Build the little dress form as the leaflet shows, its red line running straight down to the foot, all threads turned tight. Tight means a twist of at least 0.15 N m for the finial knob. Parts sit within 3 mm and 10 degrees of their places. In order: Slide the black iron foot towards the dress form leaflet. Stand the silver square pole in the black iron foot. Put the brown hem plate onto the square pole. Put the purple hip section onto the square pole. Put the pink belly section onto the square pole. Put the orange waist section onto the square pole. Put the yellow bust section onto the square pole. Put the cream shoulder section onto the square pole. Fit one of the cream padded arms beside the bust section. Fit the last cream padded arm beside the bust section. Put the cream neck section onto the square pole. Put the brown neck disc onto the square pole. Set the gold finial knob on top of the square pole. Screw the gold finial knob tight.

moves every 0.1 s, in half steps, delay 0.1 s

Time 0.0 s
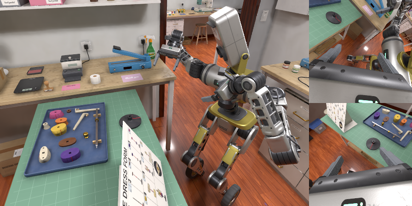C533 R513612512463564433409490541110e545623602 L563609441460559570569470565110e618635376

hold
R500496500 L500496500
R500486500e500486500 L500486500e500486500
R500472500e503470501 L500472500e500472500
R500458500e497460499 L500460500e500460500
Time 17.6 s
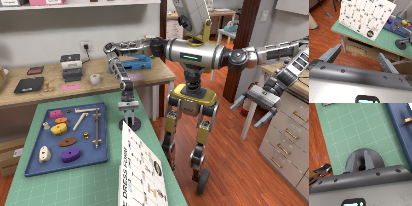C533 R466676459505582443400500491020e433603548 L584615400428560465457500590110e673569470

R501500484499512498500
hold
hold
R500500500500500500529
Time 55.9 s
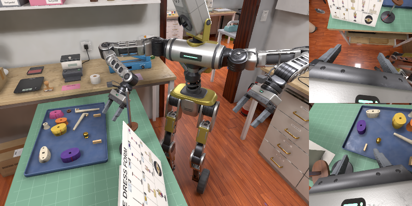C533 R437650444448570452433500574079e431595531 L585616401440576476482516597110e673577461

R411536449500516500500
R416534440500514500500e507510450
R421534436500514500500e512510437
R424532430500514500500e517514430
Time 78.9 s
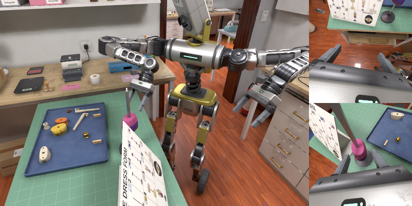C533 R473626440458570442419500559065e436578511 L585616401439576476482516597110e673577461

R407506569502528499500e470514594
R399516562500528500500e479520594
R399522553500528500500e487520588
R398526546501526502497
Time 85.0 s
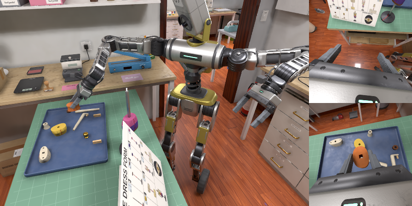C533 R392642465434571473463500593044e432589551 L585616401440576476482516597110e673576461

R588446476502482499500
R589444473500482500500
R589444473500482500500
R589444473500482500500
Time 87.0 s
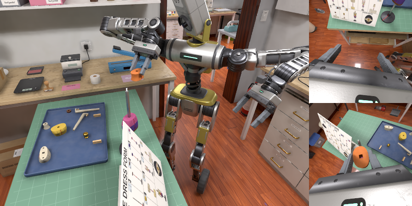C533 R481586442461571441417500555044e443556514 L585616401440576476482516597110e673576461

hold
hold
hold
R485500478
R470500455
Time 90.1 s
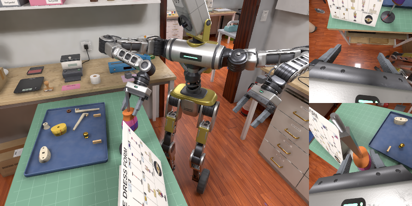C533 R471626425461571441416500555058e439577505 L585616401440576476482516597110e673576461

hold
hold
hold
hold
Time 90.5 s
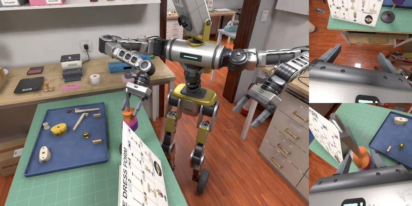C533 R471627425461571441416500555058e439577505 L585616401440576476482516597110e673576461

hold
R510480515
R520460533
R530448554
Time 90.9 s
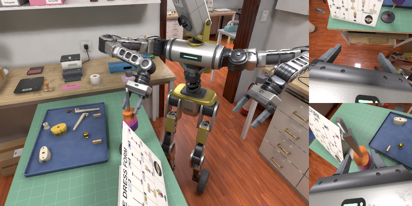C533 R473622428461571441416500555058e439575507 L585616401440576476482516597110e673576461

R526450569500502500504
R483474570500506500500e480484560
R433502563500508500504
R405520552502510499500
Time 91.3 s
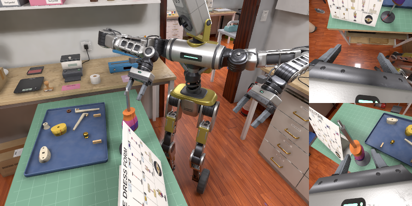C533 R469616443459570442418500558066e435573519 L585616401439576476482516597110e673576461

R400530541502510499503
R399534535500510500500
R399538530500510500500
R399542526500510500500
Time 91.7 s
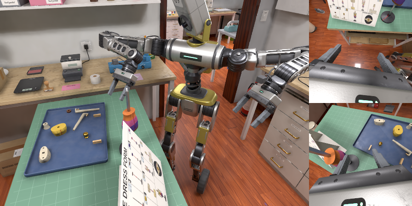C533 R447623450455571445423500563069e431582540 L585616401439576476482516597110e673576461

R399544521500508500503e505522566
R400546519500508500500
R400546514498508501500
R402550513500508500500
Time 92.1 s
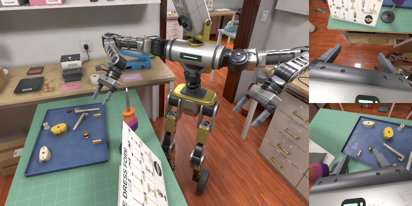C533 R425633454452571448427500568072e432587552 L585616401440576476482516597110e673576461

R403552511500506500500
R404552508501506502500
R403554506500506500503
R404554504500506500500
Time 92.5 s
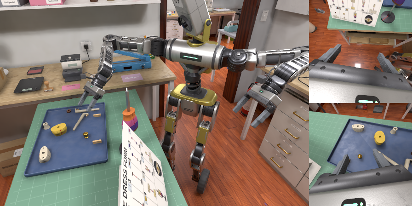C533 R404645456450571450430500571075e433590554 L585616401440576476482516597110e673576461

R404554504500506500500e493504477
R407556500498506501500e493502466
R409554499498506501500
R418550499500506500500
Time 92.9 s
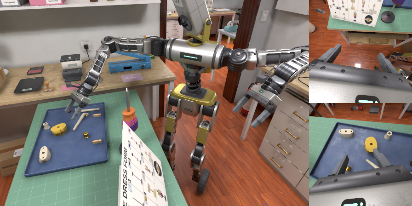C533 R386656457448571452433500574075e432590549 L585616401440576476482516597110e673576461

R428542497500504500503
R447532496
R470520497500502500500
R488508499
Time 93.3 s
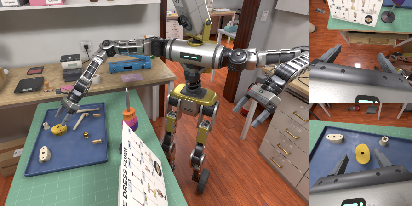C533 R371665457447571454435500576078e431594539 L585616401440576476482516597110e673576461

hold
R499500498
hold
hold
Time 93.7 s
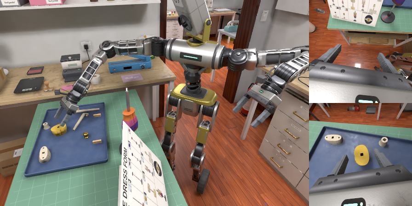C533 R371665457446571454435500576078e431594539 L585616401440576476482516597110e673576461

hold
R496522495
R491544491
R488556488
R488552488
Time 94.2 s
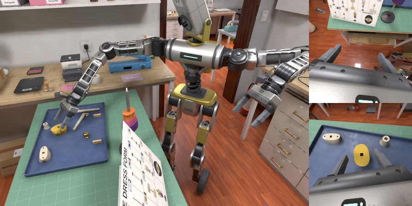C533 R369671455447571454435500576078e431597533 L585616401440576476482516597110e673576461

R490542489e505522464
R494530492498502501500e504514471
R496516497e502508486
R498506501500500500500
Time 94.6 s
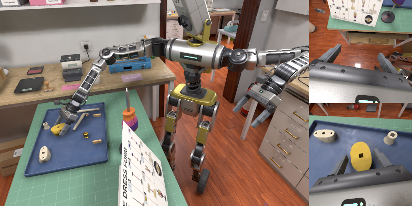C533 R368679453446570454435500576078e432601528 L585616401440576476482516597110e673576461

hold
hold
hold
R500500500500500500474
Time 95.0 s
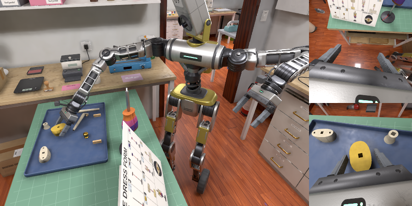C533 R367680453446570454435500576078e432601527 L585616401440576476482516597110e673576461

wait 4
R500500500500500500496
hold
hold
R500474500
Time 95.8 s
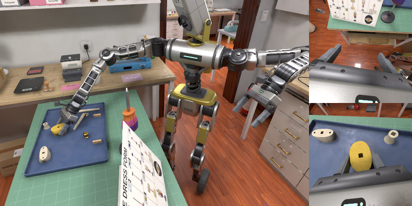C533 R367680453446570454435500576055e432601527 L585616401440576476482516597110e673576461

R502448499
R515424499
R532414498500498500500
R557416495500496500500
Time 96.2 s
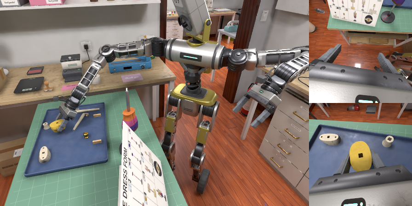C533 R370667453446570454435500576055e431594535 L585616401440576476482516597110e673576461

R581428493500494500500
R591436492500492500500e502476546 Le500500500
R594438493500492500500e504480536
R596440492501494497500e504484527
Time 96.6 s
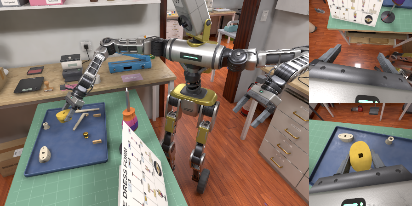C533 R387652452448570451432500573055e431589546 L585616401440576476482516597110e673576461

R596440492501494497500e503490521
R596440492500492500500e503488516
R594442493500492500500
R594440493500494500500
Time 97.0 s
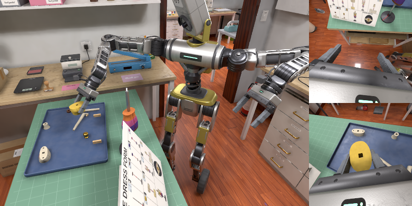C533 R405640451451570449428500570055e432587549 L585616401440576476482516597110e673576461

R596440492500494500500
R596440492500494500500
R596440492501492497500
R596440492501492497500e501468464
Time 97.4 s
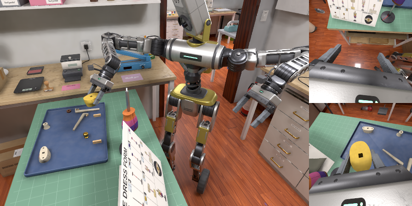C533 R428625449453570446425500566055e432583547 L585616401440576476482516597110e673576461

R595440490500494500500e500462458
R595440490500494500500e505456449
R596440492502492499500
R594438493500492500500
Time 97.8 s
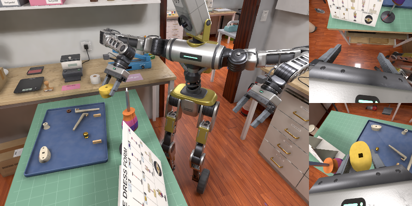C533 R449612447456570444422500562055e433574536 L585616401440576476482516597110e673576461

R594440493500494500500
R596440492500494500500
R593440491500492500500e533438440
R585446493e535440448
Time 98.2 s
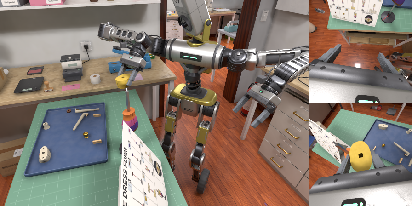C533 R467600446458570442419500558055e436565526 L585616401440576476482516597110e673576461

R573452494499494498500e536450459
R551466496
R532480498
R515490499
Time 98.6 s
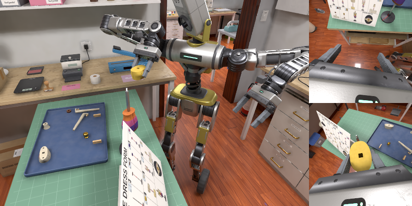C533 R483589445461570440416501555055e444553516 L585616401440576476482516597110e673576461

hold
hold
hold
hold
R485500478
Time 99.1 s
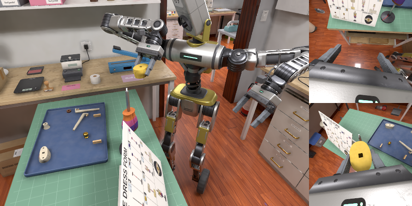C533 R485589445461570440416501555055e444553516 L585616401440576476482516597110e673576461

R470500457500498500500
R458500436
R451500426
R454500431
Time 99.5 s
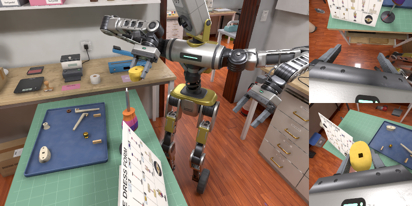C533 R478589435462571440416501554055e443557513 L585616401440576476482516597110e673576461

R463502445
R476508465e502504490
R490514483
R497520495
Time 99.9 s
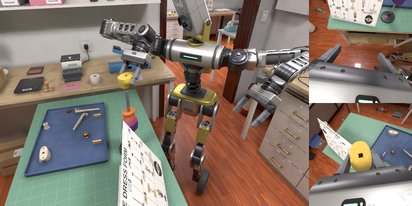C533 R471590424462570440416501554055e443559510 L585616401440576476482516597110e673576461

R500524500
R500524500
R500526500
R500536500
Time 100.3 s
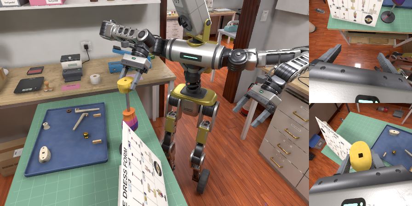C533 R471595424462570440416501554055e442561510 L585616401440576476482516597110e673576461

R500550500
R500568500
R500580500
R500576500e494528492
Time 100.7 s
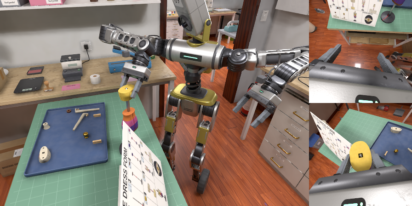C533 R471608424462570440416501554055e441567508 L585616401440576476482516597110e673576461

R501566502e495522494
R503548501
R500530500
R500514500
